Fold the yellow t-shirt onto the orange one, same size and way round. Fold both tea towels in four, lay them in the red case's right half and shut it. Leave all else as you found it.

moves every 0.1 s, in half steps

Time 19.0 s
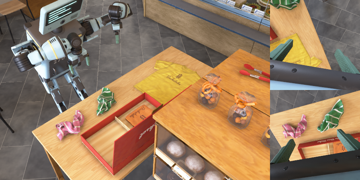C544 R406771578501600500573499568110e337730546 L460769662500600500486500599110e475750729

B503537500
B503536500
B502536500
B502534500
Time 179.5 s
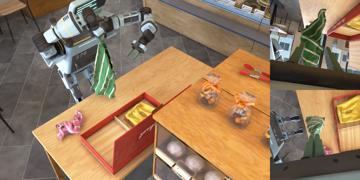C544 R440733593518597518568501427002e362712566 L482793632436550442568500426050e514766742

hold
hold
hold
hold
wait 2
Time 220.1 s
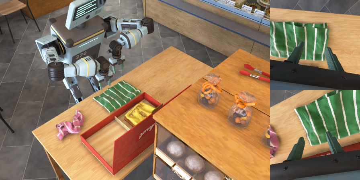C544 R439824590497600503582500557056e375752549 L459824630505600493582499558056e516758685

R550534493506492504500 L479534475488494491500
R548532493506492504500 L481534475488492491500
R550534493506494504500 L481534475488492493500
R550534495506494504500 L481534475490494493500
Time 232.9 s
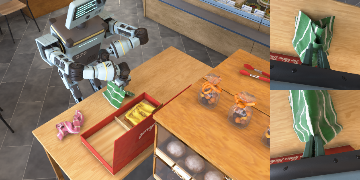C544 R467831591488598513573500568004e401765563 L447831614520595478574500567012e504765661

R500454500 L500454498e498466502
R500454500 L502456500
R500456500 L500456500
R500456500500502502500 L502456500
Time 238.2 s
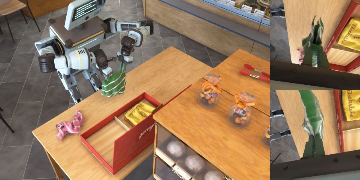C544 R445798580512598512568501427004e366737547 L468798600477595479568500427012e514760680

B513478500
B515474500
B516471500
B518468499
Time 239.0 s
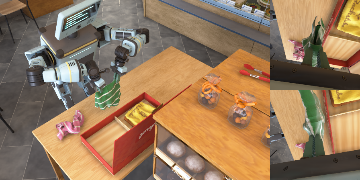C544 R436798551512598513568501427004e356737518 L458798571477595479568500427012e505760651

B521462500
B521462500
B520464499
B519466499
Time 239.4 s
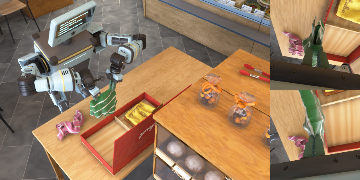C544 R430798533512598513568501427004e350737501 L452798553477595479568500426012e499760633

B519468500
B518470500
B515473500
B513476500
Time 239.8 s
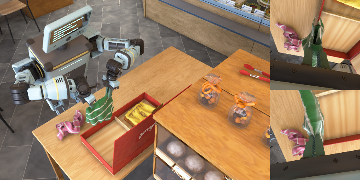C544 R425798518512598513568501427004e346737486 L448798538477595479568500426012e495760619

B511480500
B509485500
B506489500
B504493500
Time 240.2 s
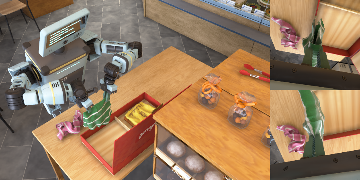C544 R423798510512598513568501427004e343737478 L445798531477595479568500426012e492760611

hold
hold
hold
hold
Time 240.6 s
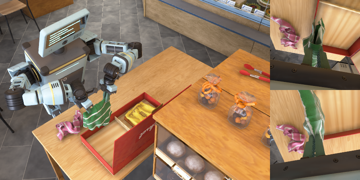C544 R423798510512598513568501427004e343737478 L445798530477595479568500426012e492760610

hold
hold
hold
hold
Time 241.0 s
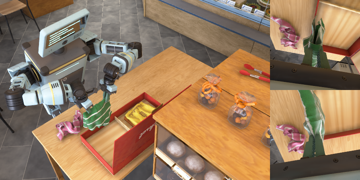C544 R422798510512598513568501427004e343737478 L445798530477595479568500426012e492760610

hold
hold
hold
hold
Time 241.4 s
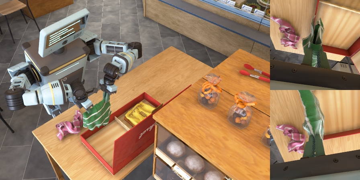C544 R422798510512598513568501427004e343737478 L445798530477595479568500426012e492760610

hold
hold
hold
hold
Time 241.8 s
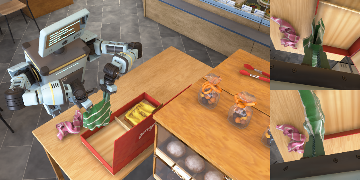C544 R422798510512598513568501427004e343737478 L445798530477595479568500426012e492760610

hold
hold
hold
R519502479496500496500 L519502479496500496500
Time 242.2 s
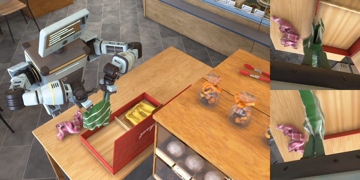C544 R422798510512598513568501427004e343737478 L445798530477595479568500426012e492760610

R536504458490500491500 L536504458490500491500
R545506448489500489500 L543506448489500489500
R545504446489500489500 L545504448489500489500
R545502448489502489500 L545504450489500489500
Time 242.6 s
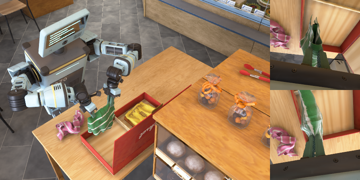C544 R431799500519598506568491427004e346739478 L454799520484595473567491427012e491761607

R545502450489502489500e520502505 L543504450489500489500e495498488
R543504450489500489500e520502507 L543504448489500489500e493498486
R543504448489500489500 L545502448487498489500e493500484
R543504448489500489500 L543504450489498489500e491504479
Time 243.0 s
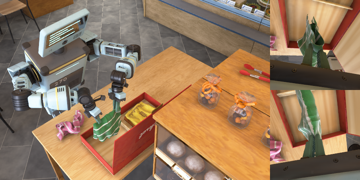C544 R441800489526596498567480428004e350740479 L463800509491593465566479428012e489762603

R543502450489500489500 L543502450489500489500e491504481
R545502450487500489500 L543504450488500491500e491504481
R543504450487500489500 L543506450488500491500
R541506452489500489500 L541506454489500489500
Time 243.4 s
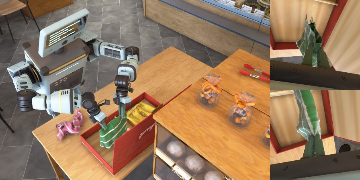C544 R451801478533594489565469430004e355743480 L473801499497590457564469430012e487763598

R538508456489500489500 L536508458489498489500
R530514466492500494500 L530514466490498491500
R523518475494500496500 L523518473494500496500
R519522479496502496500 L521522479496500498500
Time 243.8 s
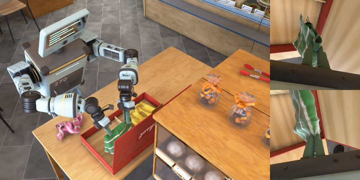C544 R457803471538591484563462432004e360746481 L479803491503588452563461433012e485765595

R517526483496500496500 L517526483496500498500
R515526483496500496500 L513528483496500496500
R515526483496500496500 L513526483496500496500
R515526483496500496500 L515528485496500496500
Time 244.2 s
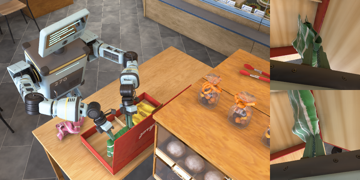C544 R461809467541590482562458433004e362750481 L483809487505586449561458433012e484768593

R515526485496500496500 L517528485
R515526485496500498500 L515526485496500498500
R515526483496500498500 L513526483496500496500
R513528485496500496500 L513526485496500496500e494506492
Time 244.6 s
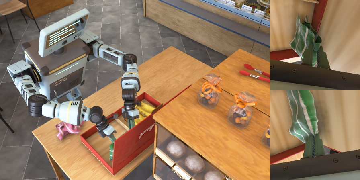C544 R464815463542588480561456434004e365755482 L486815484507585447560455434012e483772591

R511524487496500496500 L513524487
R509522490 L511522491498498498500
R508520492 L506522492
R506522494 L504522494
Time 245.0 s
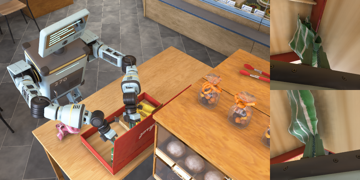C544 R466820461544587478560454435004e367758483 L488820481508584446560453436012e482774589

R502520496 L504520496
R500520500 L502518500
R498518502 L498518502
R496518506 L494520506
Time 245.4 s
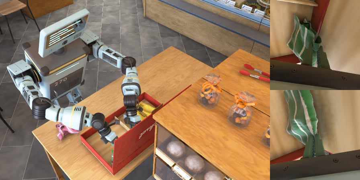C544 R467824461544587478560454435004e368761483 L489824481508584446560452436012e481776589

R491518510 L491518510500500502500
R487518513 L487518515
R483518515502500502500 L485516517502500502500
R485518517e492496496 L483518517
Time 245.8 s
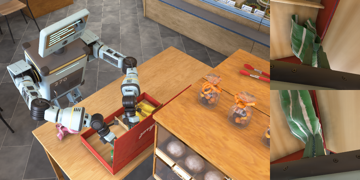C544 R464828463543587479561454435004e366761481 L486828484508584446560453435012e483778591

R485520517e490494495 L483520519502502502500
R481520519502500502500e490498493 L483522521504502502500
R479522523504500504500e488502493 L479522523504500502500
R479524525504500504500e490500495 L477522523504500504500
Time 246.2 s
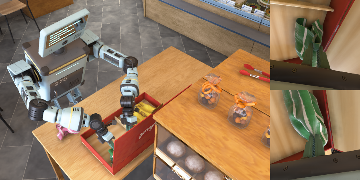C544 R460833468542589480561456434004e363761480 L482833488506585448561455434012e484780594

R477526525504500504500 L477526525504500504500
R477526525504500504500 L477526525504500504500
R477526525506500502500 L477526527504500504500
R479526525506500502500 L479524525506500504500
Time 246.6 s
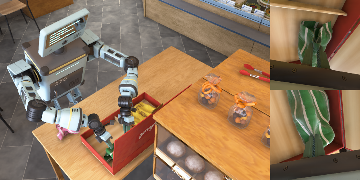C544 R455838473540590483562460433004e361761479 L477838493504587450562459433012e486782598

R479526525504500504500 L477526525506500504500
R477526525504500504500 L477526525504500504500
R477526525504500504500 L477526527504500504500e507506512
R479526525504500504500 L477524525
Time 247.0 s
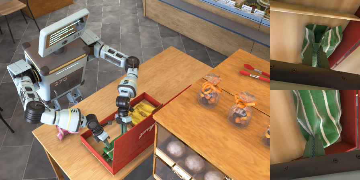C544 R450844478537592486564464432004e359763478 L472844499501588453563463432012e487784600

R479524525504500504500 L477524525504500502500
R479522523504500502500 L479522523504500504500
R479524523504500502500e494502498 L479522523504500504500
R481520521504500502500e500500500 L481520521504500504500
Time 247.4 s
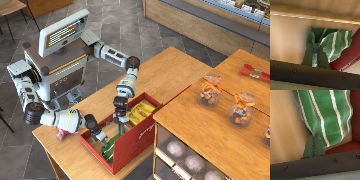C544 R445849484535593488564467431004e358764477 L467849504499590455564466431012e488786603

R483516519 L483518519
R485516517502502504500 L485518517504500502500
R485516515504502504500 L485516515
R485514515 L487514515502500502500
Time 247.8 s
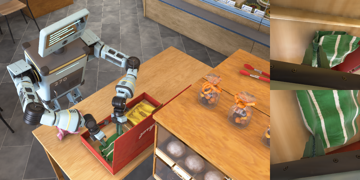C544 R442852487533594490565470430004e358765477 L464852508497590457565469430012e488788604

R485514513502500502500 L487512515502500502500
R491508510 L491506510502500502500
hold
hold
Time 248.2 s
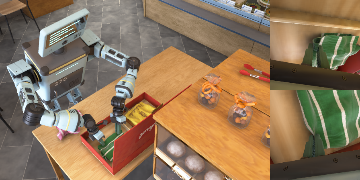C544 R440854489532594491565471429004e357765476 L462854510496591458565471430012e488789605

hold
R502500500500500500510 L500500500500500500509
R502498500500498500507 L500498500
R500498500500498498511 L500498500500500500510
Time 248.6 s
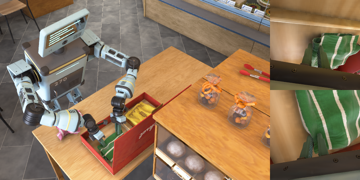C544 R440854489532594491565471430014e357765477 L462854510496591458565471430014e488789605

R500496498 L502496498498500500508
hold
R502498500 L500498500
R500498502 L498498502
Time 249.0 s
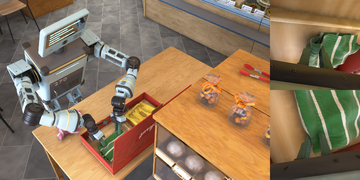C544 R440854489533594491565471430022e357765476 L462854510496591458565470430022e488789606

R498494506 L496494504
R494488508 L494488508
R492486508 L491484510
R491486510 L493486510
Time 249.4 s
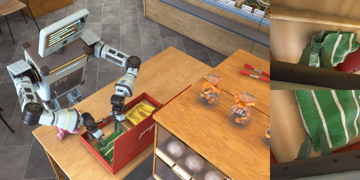C544 R439852491533594491565471430022e356764476 L461851511496590458565470430022e489788607

R491486510 L491486510
R492482508 L491484510
R494474508502500502500 L492474508502500500500
R494466508504500504500 L494466506504500502500
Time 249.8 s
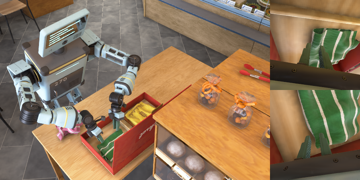C544 R437847492532594491565471430022e354761475 L459847513496591458565470430022e490786608

R496460506504500504500 L494460506504500502500
R494460506504500502503 L496460506504500502503e506472500
R494460508504500502500e494472502 L496460506504500504500
R492462508504498504504 L494462508504500504500
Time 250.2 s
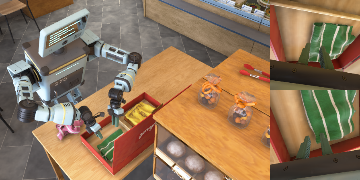C544 R436839494530595494566475429025e352756475 L458839514494592461566474429025e491781608

R481466509500488506500 L489468515506496502500
R467476510498476506500 L485476525510492501503
R459478510498470506500 L482476527510490501500
R457478510498468508503 L482476527510488501500
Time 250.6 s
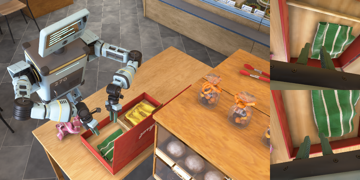C544 R430833496527596497577477440026e347752474 L455832519495594466570478431028e491777608

R459476512498468508500 L482478529510488501500
R459478512498470508500 L482478529510488501504
R461478510498470508500 L482480527510490501500
R459476512498468508504 L482478527510490501500
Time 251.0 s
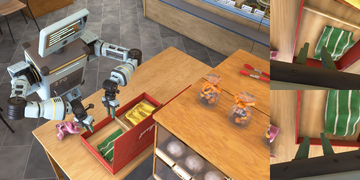C544 R421828498522598500590480460029e341749473 L451828525498596472575483437032e492774608

R459478512498468508500 L482476529510488501500
R459478510498470508500 L482478529510488501503
R459476510496470508500e474480501 L482478529510490501500e498476496
R459478510496470506504e474478503 L482476527510490501500
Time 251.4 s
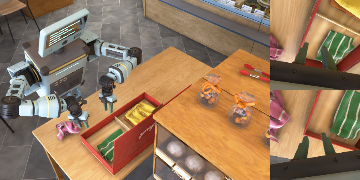C544 R412823500516599502597484483033e334746472 L448823531499598479581488442035e492770608

R459478512498470508500e472482500 L482476529512488501500
R457478512498470508500 L482478529512488503504
R459476510498470508500 L482476527510490501500
R459478510498470508503 L482478527510490501500
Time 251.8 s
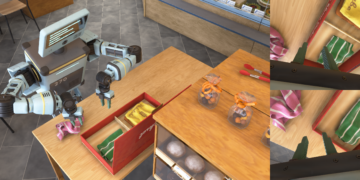C544 R403818502511599503599489506037e328743472 L444818537500599486585493449039e491766607

R459476510498468508500 L480478529510488501500
R459478510498470508500 L480478529510488501504
R459478510498470508500 L482476527510490501500
R459476510498470508504 L482476527510490501500
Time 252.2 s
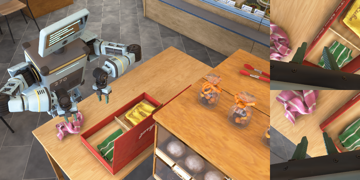C544 R394813504505600502596495529040e323741473 L440812543501600493590497456043e491762606

R461476510498470508500 L482478529510490501500
R464478508498472506500e480486507 L484480527510490501500
R476488505498482504500 L489488517
L496496506502498500500
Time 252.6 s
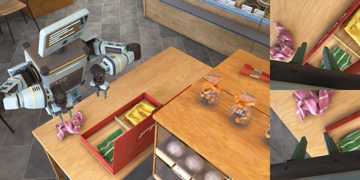C544 R387808506501600500588499547044e318739474 L436808549501600499592499461043e490760605

R500500500
hold
B499500500
B492498500
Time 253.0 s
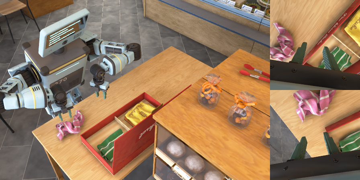C544 R387808506500600500588500547044e318739474 L436808549501600500592499462043e490760605

B479494500
B464489500
B453485500
B447483500
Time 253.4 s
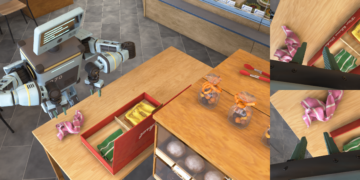C544 R375808513500600500588500547044e306739481 L424809556500600500592500462043e478760612

B445483500
B449485500
L502500500 B458487500
B470491500
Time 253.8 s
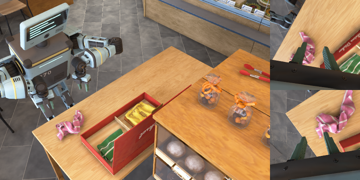C544 R356808524500600500588500547044e286739492 L405808567501600500592499462043e458760624

B484495500
hold
hold
hold
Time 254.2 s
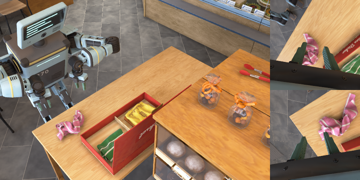C544 R351808527500600500588500547044e282739494 L401808569501600500592499462043e454760626

hold
hold
hold
hold
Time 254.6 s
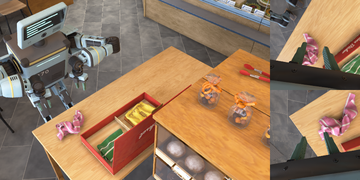C544 R351808527500600500588500547044e283739494 L400808570501600500592499462043e454760626

hold
hold
hold
B504500500
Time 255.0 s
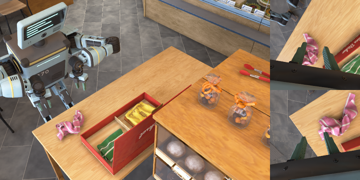C544 R351808527500600500588500547044e283739494 L400808570501600500592499462043e454760626

B516502500
B531503500
B544504500
B553505500
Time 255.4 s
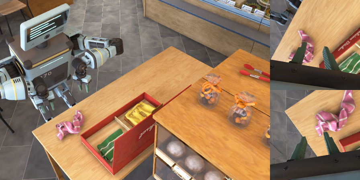C544 R359808520500600500588500547044e291739487 L409808562501600499592499462043e463760618

B558506499
B557506499
B551505500
B542504500
